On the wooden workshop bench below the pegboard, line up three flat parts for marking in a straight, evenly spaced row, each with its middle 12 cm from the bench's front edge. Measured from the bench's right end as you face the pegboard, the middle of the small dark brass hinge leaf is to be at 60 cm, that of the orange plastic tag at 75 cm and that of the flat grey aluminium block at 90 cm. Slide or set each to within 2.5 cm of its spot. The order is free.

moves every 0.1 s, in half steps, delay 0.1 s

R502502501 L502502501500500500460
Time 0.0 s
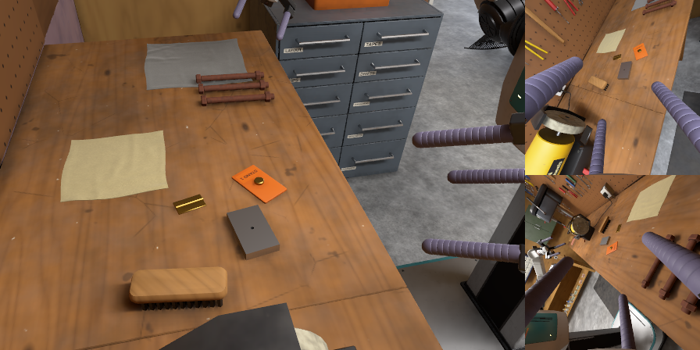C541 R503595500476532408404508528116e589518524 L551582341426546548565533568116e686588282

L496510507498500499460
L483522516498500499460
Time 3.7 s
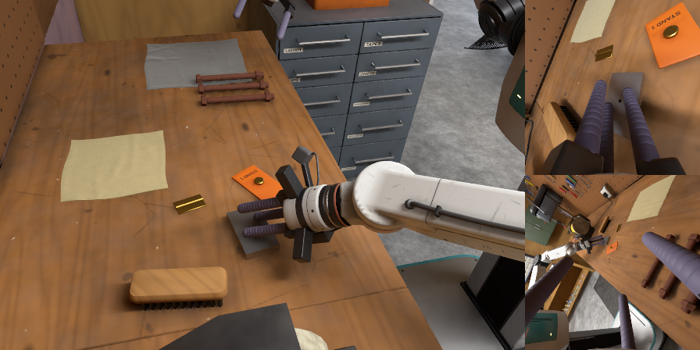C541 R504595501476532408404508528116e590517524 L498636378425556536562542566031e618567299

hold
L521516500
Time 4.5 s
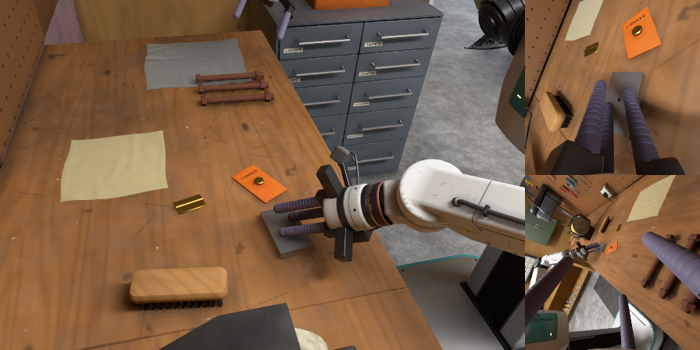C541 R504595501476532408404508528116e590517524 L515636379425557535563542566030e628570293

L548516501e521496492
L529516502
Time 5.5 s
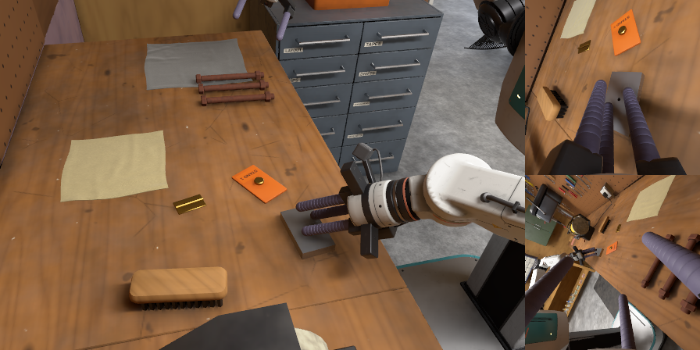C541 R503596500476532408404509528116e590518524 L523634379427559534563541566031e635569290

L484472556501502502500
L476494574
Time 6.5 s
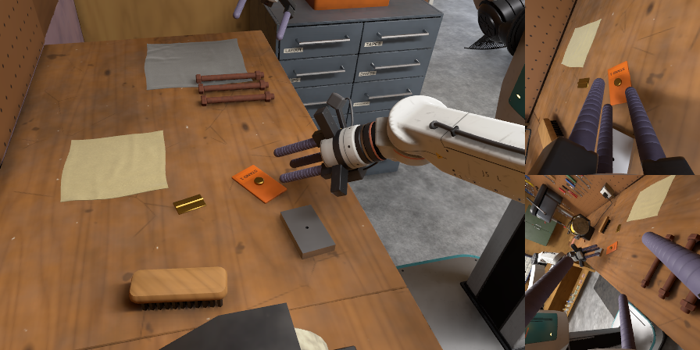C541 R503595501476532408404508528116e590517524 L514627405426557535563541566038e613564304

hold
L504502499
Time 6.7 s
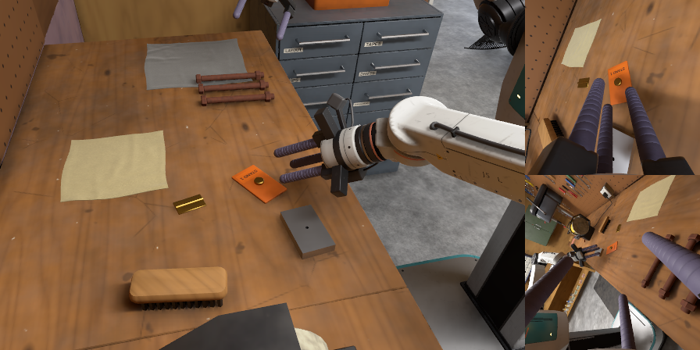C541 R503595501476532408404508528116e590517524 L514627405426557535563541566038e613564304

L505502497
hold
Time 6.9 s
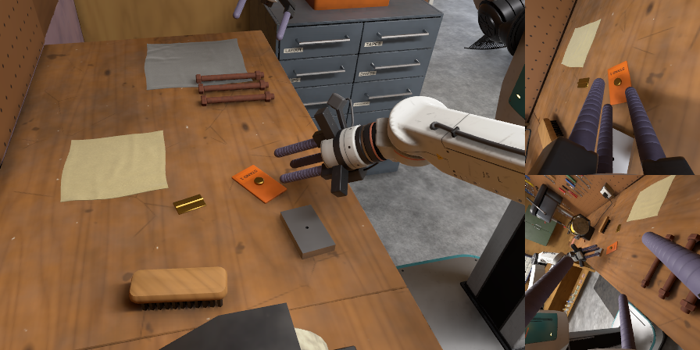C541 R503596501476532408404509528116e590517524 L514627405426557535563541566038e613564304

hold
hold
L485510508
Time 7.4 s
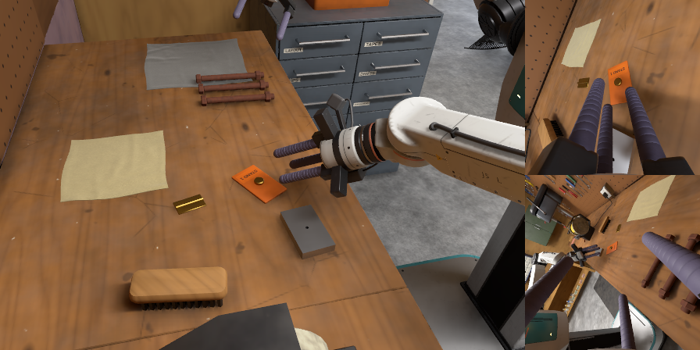C541 R503595500476532408404508528116e590517524 L513628405426557535563541566038e612564305

L452526523
L461528518
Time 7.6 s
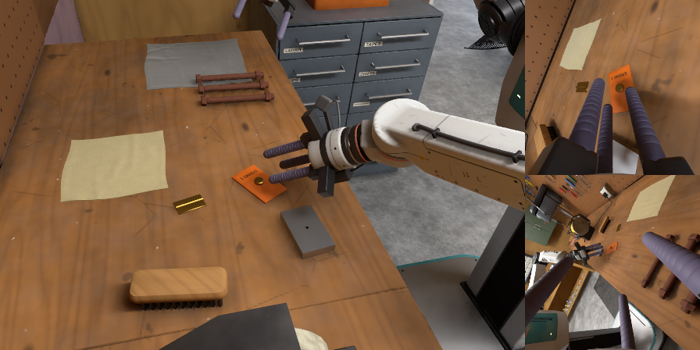C541 R503596501476532408404508528116e590517524 L507631408426557535563541566038e608566308

L476524512
L490522505
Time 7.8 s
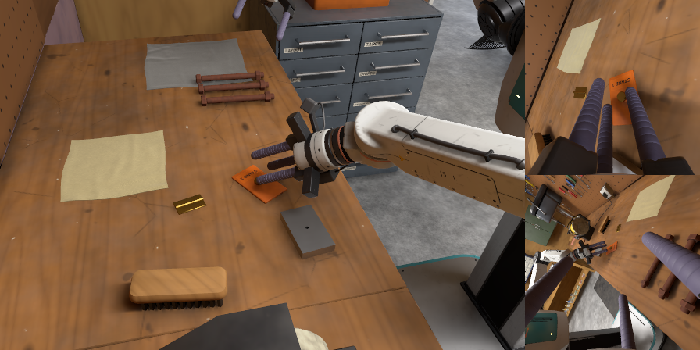C541 R503596501476532408404509528116e590517524 L502634410426557535563541566038e604568311

L498522501
L500524500
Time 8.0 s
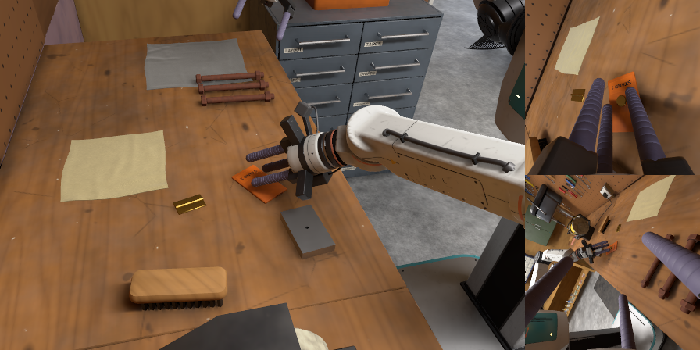C541 R503596501476532408404508528116e590517524 L501636411426557535563541566038e602569313

L501522498
L502518499
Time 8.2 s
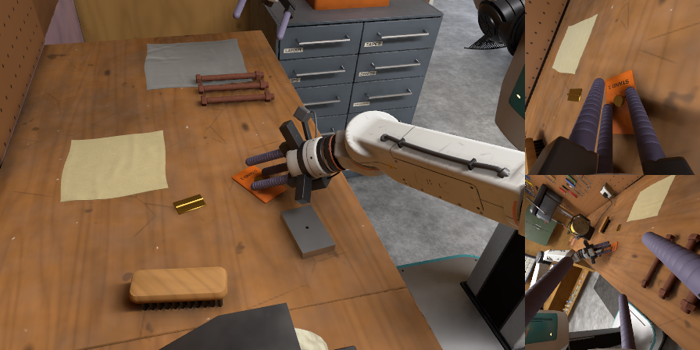C541 R503595501476532408404508528116e590517524 L500638411426557535563541566038e602571313

hold
hold
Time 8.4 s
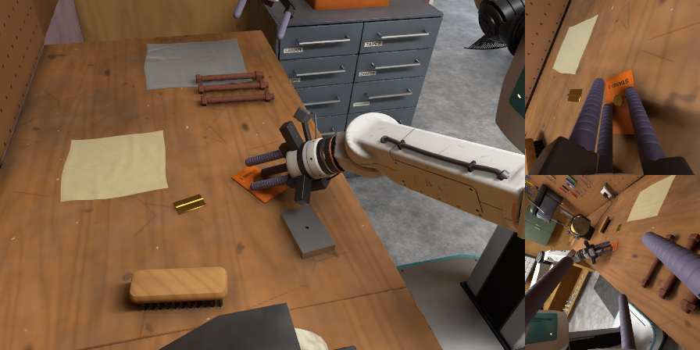C541 R504595501476532408404508528116e590517524 L500638411425556536563542566038e601572313

L520516504
L537516509
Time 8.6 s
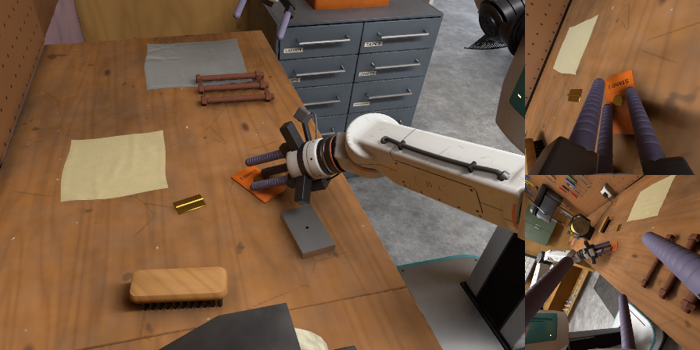C541 R504595501476532408404508528116e589517524 L500638411425556536563542566038e601572313

L550516513
L558518515499500496500
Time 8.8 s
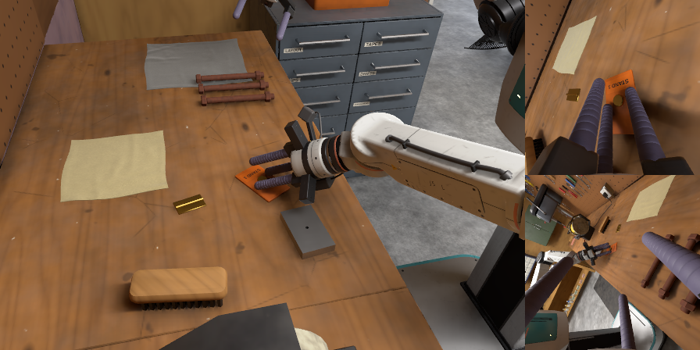C541 R503596501476532408404509528116e589518524 L503638412425556536562542566038e602572312

L552518513
L541518510
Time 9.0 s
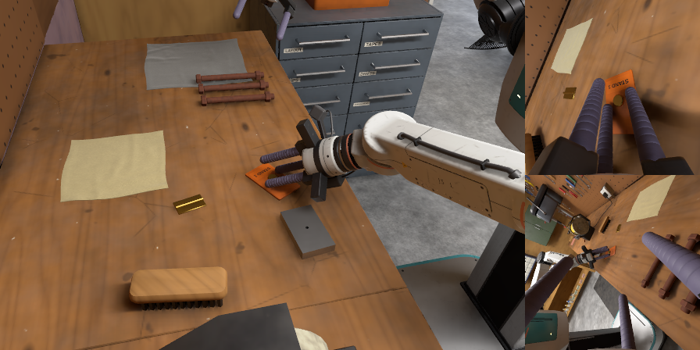C541 R503595501476532408404508528116e590517524 L509638414425556536562542566038e603572311

L526518505
hold
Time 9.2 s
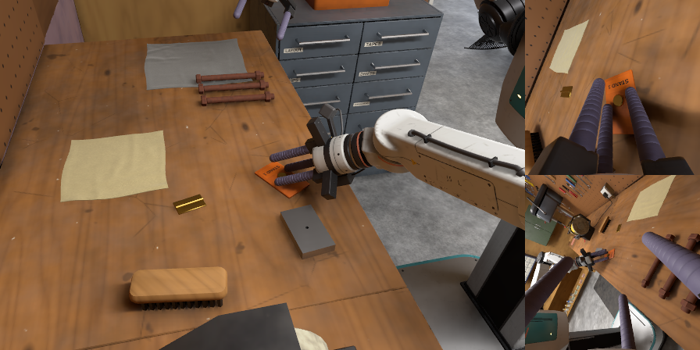C541 R504595501476532408404508528116e590517524 L513638415425556536562542566038e604572310

hold
L506494500
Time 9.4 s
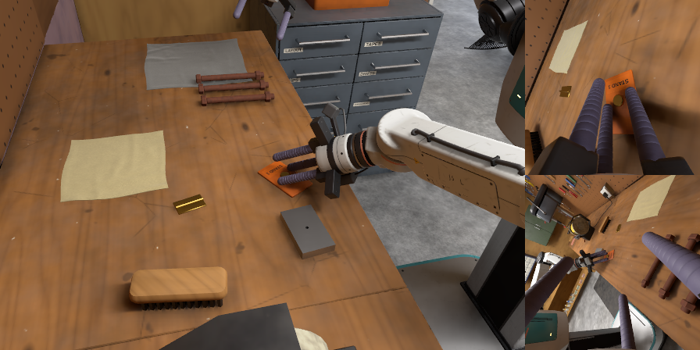C541 R503595501476532408404508528116e589518524 L514638415425556535562542566038e604572310

L503472497499500496490
L483456480498494499490e508466502
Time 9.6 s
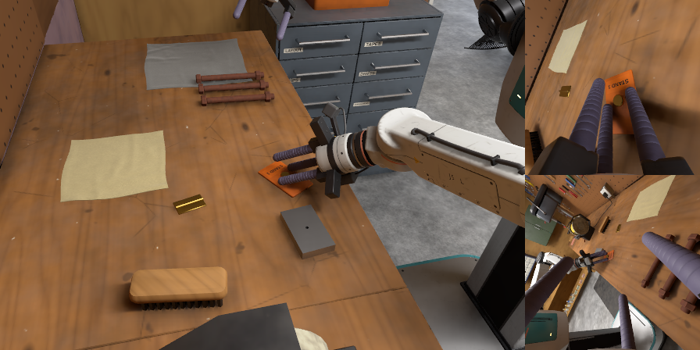C541 R503596501476532408404508528116e590518524 L514638415426557535563541566038e604571310

L462458460499486502481e508472500
L440476441501480502500e501486504
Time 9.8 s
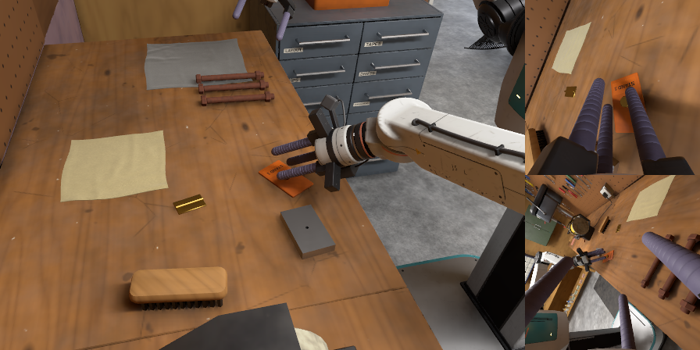C541 R503596501476532408404509528116e590517524 L512633414425557534562541567035e605568310

L425492430501476502500
L421500427501474504500
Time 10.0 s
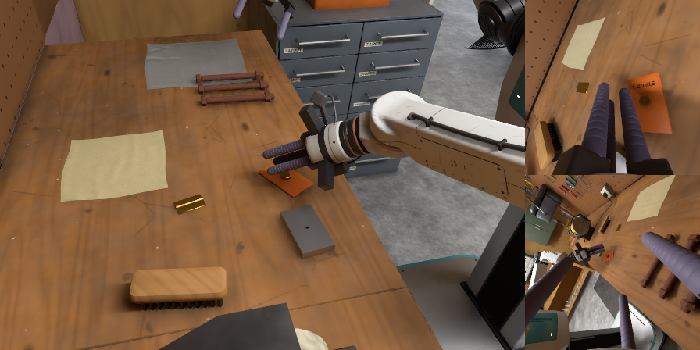C541 R504595501476532408404508528116e590517524 L505630408422556528556542571019e605567310

L428500431501476504500
L443500446501480504500
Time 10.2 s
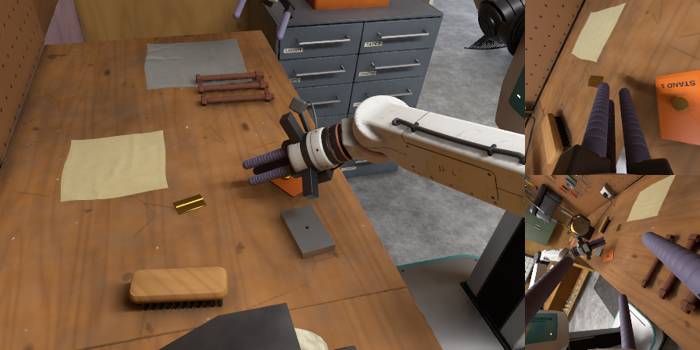C541 R503595500476532408404508528116e590517524 L496630400419555521548542577019e604568311

L461500462501486504500
L481500478501492502500
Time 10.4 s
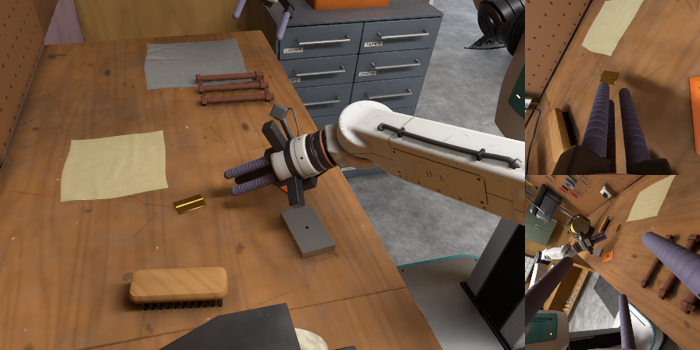C541 R503596501476532408404509528116e590517524 L489630393417554515542542580019e603568312

hold
hold
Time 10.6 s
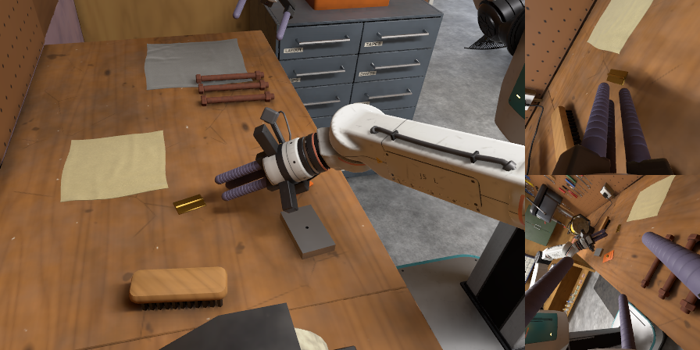C541 R503596501476532408404508528116e590517524 L486630391417554512539542582019e602569312

hold
L480510503
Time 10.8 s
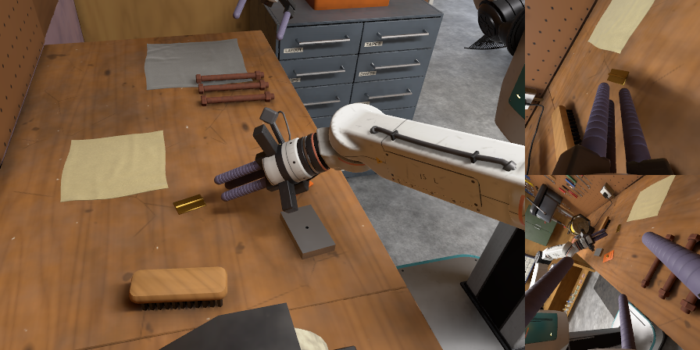C541 R503595501476532408404508528116e590517524 L486629391416554512539542582019e602569312

L458518507
L443522508
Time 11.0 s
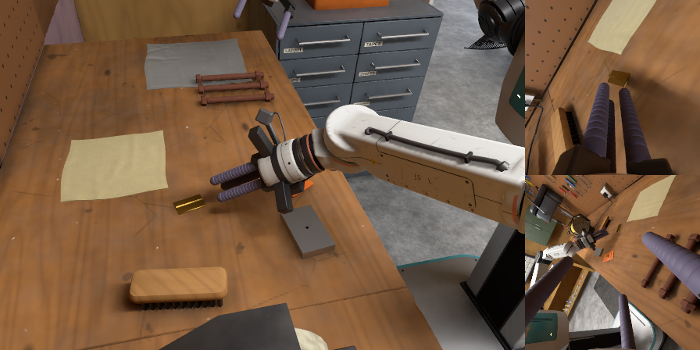C541 R504595501476532408404508528116e590517524 L483631391416554512539542582019e601570314

L437522509
L443524508
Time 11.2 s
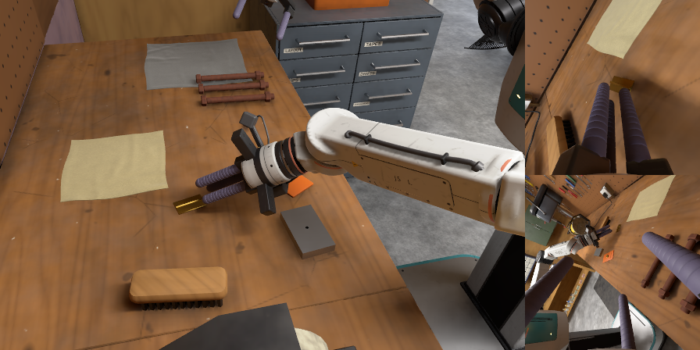C541 R503596501476532408404509528116e590517524 L476633392417554512539542582019e598571317

L455522505
L472522502
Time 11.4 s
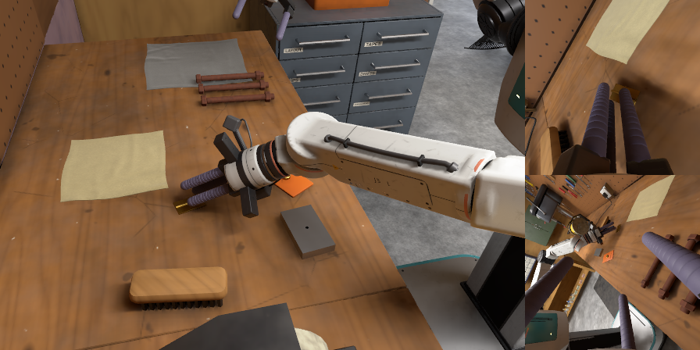C541 R503596501476532408404509528116e590517524 L470636393417554512539542582019e594574322

L489524501
L500526500
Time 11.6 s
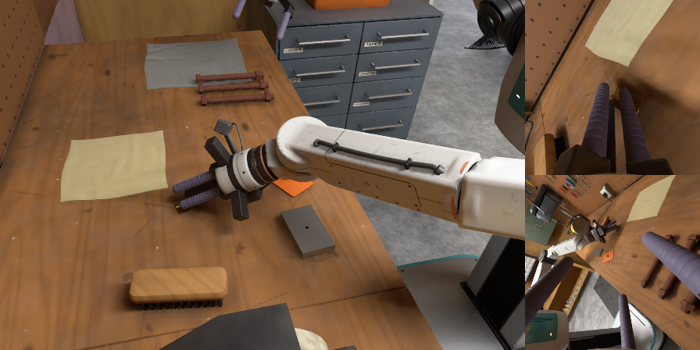C541 R503596501476532408404508528116e590517524 L467638394417554512539542582019e592576324

L502522499
L502522499
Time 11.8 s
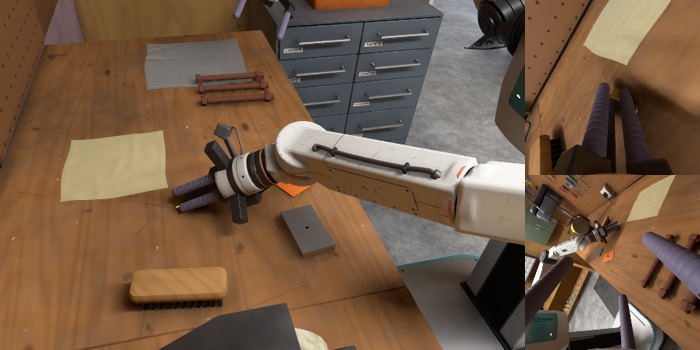C541 R504595501476532408404508528116e590517524 L467640394416553512538542582019e591577325

hold
hold
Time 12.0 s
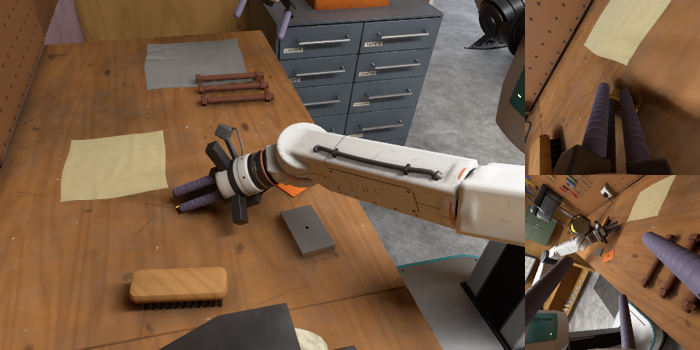C541 R504595501476532408404508528116e590517524 L467640394416552512538543582019e591578325

hold
L513522514499502496500
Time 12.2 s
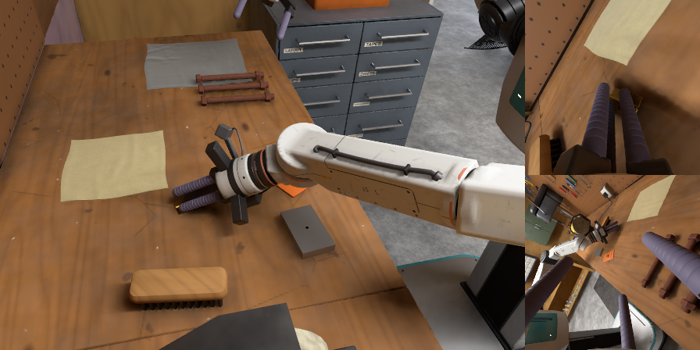C541 R504595501476532408404508528116e589517524 L467640394416552512538543582019e591578325

L525522530499504496500
L538522547499506496500
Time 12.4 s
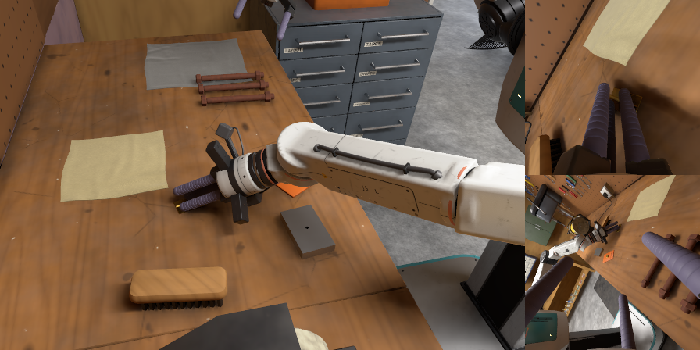C541 R503595500476532408404508528116e589518524 L467640395416552512539543582018e591578325

L544522555499508496500
R502500499 L545522559501508496500
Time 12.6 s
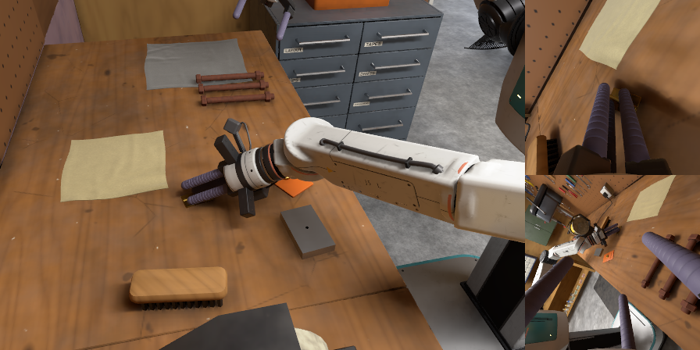C541 R503595500476532408404508528116e589518524 L471640400416552514540543581018e591577325

L546522557502508494500
L544522557500508494500
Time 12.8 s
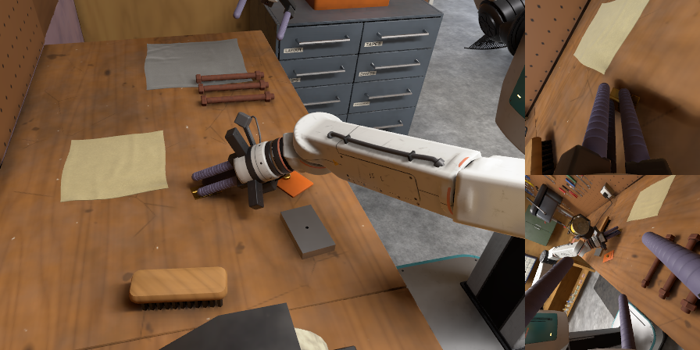C541 R504595500476532408404508528116e590517524 L475640406416552516542543580018e591577326

L544522557500508494500
L546522557500508494500
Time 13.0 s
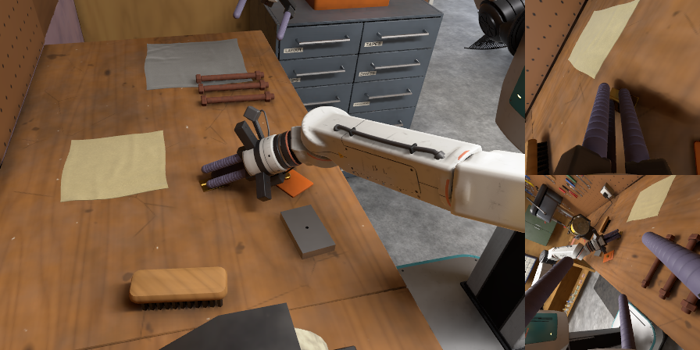C541 R503595500476532408404508528116e590517524 L479640411417552518544543579018e590577327

L546522557499508496500
R502500501 L546522557499510496500
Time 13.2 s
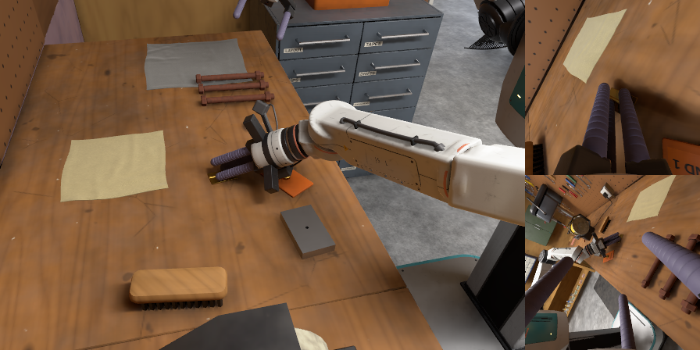C541 R503595500476532408404508528116e590517524 L483640417417553520546543578018e590576328

L546522555500510494500
L546522557500508494500
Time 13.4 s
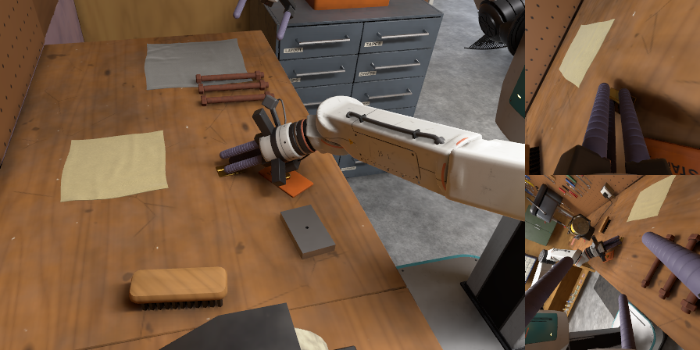C541 R503595501476532408404508528116e590517524 L487640423418553523549543576018e589576330

L546522557500508494500e490498520
L546522555500508494500e490502520
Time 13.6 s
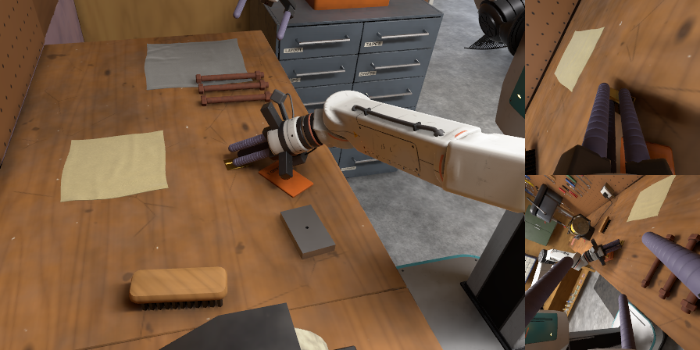C541 R504595500476532408404508528116e590517524 L491640429419553524550543575018e588575332

L546522555500508494500
L548522558499508496500
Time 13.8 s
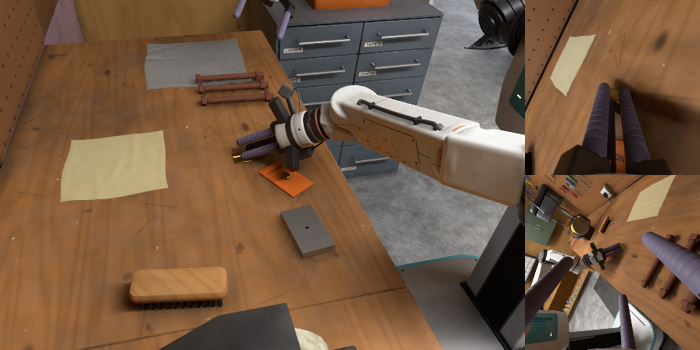C541 R503595501476532408404508528116e590517524 L495640434420553526552543574019e587575333

L546522557499508496500
L546522557500510494500
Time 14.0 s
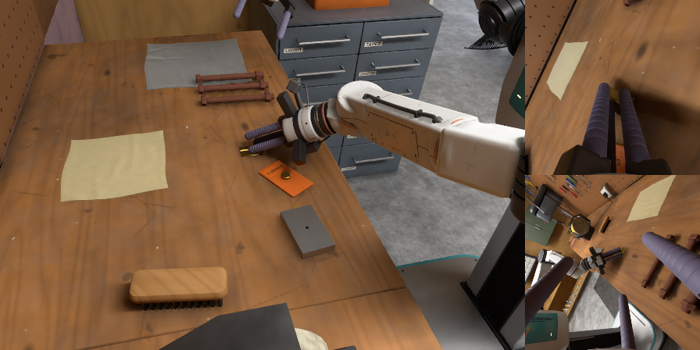C541 R503595500476532408404508528116e590517524 L499640440420553528554543572018e586575336

L545522553500508494500
L541522545500508494500
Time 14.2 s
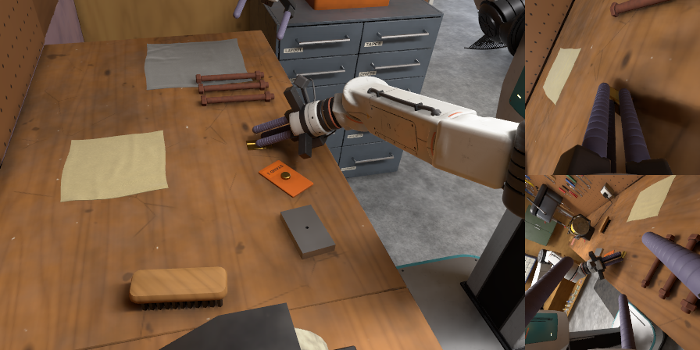C541 R503595501476532408404508528116e590517524 L503640445421554530556543571019e585575339

L532522534
L521522521499504496500
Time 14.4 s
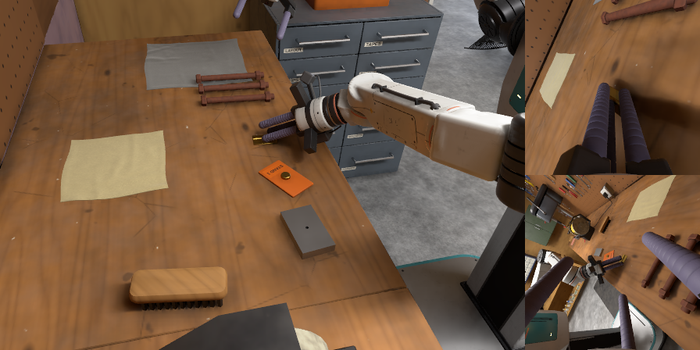C541 R503595501476532408404508528116e590517524 L506640450422554532558542570019e584574341

hold
hold
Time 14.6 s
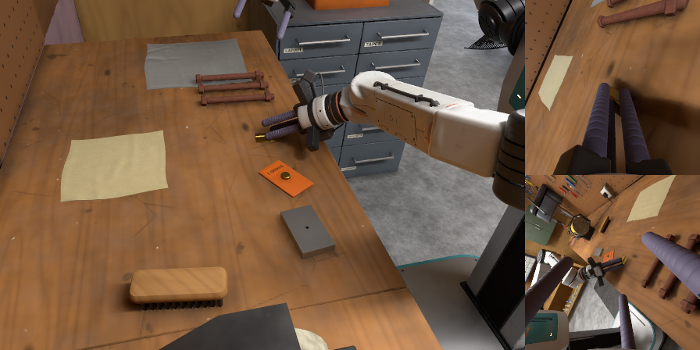C541 R503595501476532408404508528116e590517524 L507640451422554532558543569019e583574342

hold
L510500503
L511478499499502496540
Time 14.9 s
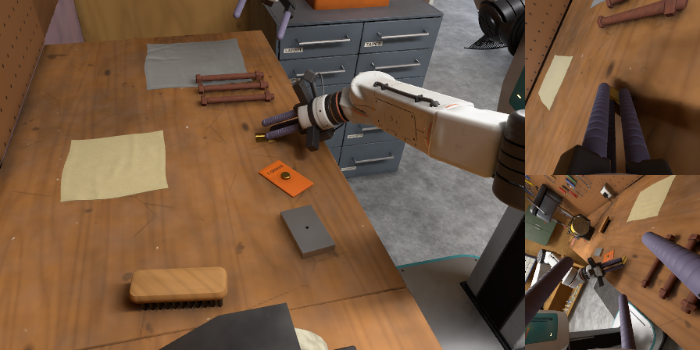C541 R503595500476532408404508528116e590517524 L507640451422554532558543569019e583574342

L514454479499500498540
L522444452501500498540
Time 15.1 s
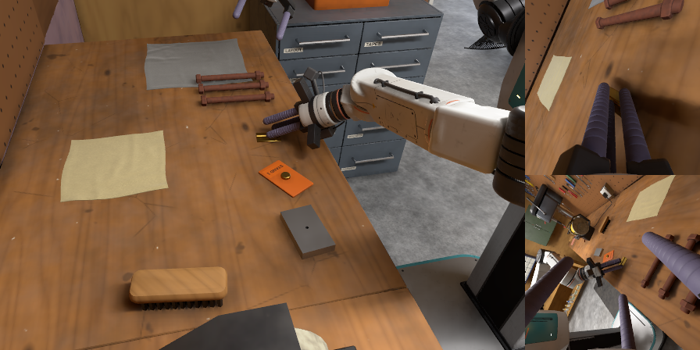C541 R503596501476532408404509528116e590518524 L508638452423555533560542568023e584572342

L533454428500500500540
L540468414500500500527
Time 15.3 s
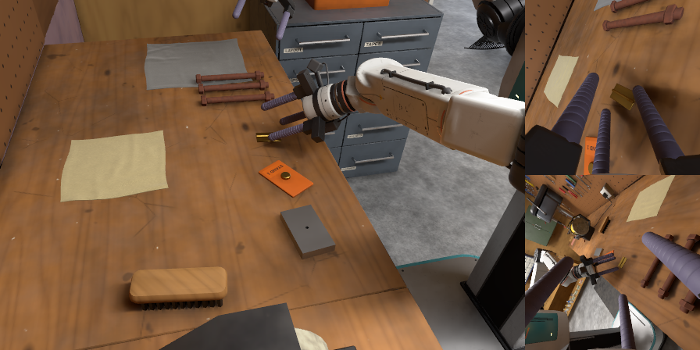C541 R503595501476532408404509528116e590517524 L510632447424556533560542569063e587567337

R502502499 L541478410
L539480409
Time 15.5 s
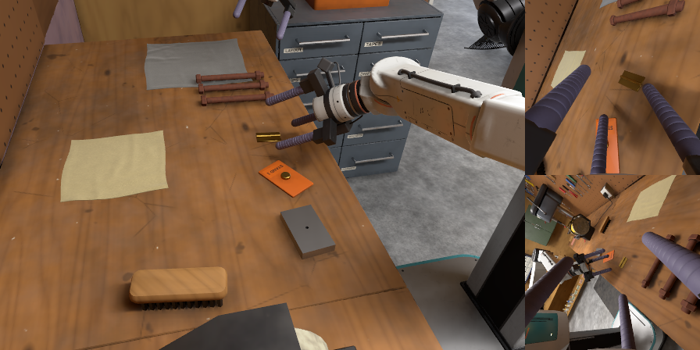C541 R503595500476532408404508528116e590517523 L514628438423556533560542569090e592564328

L540478407
R502502499 L542478408
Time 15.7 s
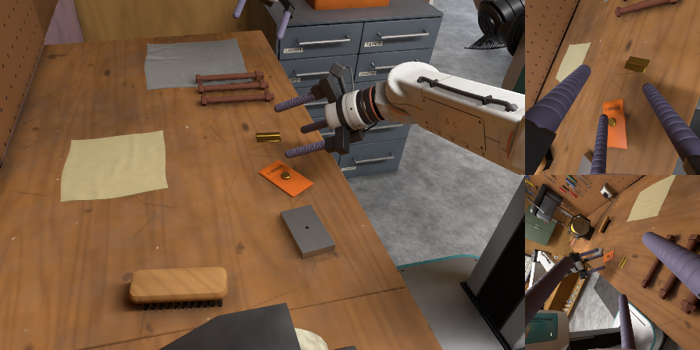C541 R503595500476532408404509528116e590517524 L518625428424556533560542569090e599563318

L542478408
L540478407
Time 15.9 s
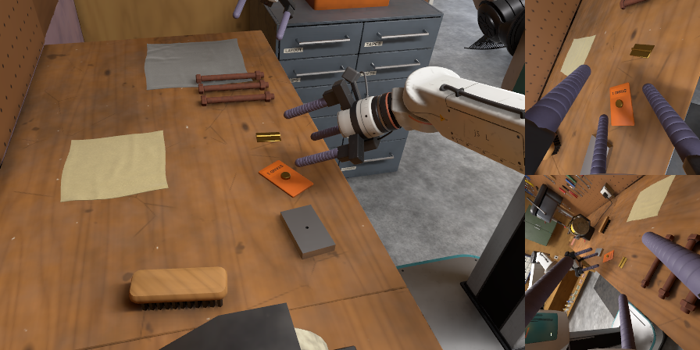C541 R503595501476532408404509528116e590517524 L523622418424555533560542569090e608562309

L540478407
L542478408
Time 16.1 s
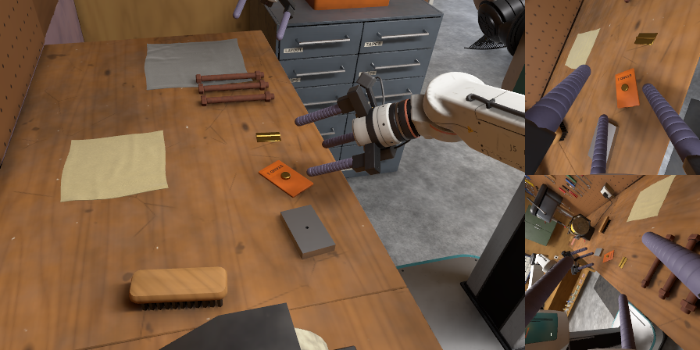C541 R503595500476532408404509528116e590518524 L527619407424556533560542569090e618561301

L542478408e609512442
L540478407
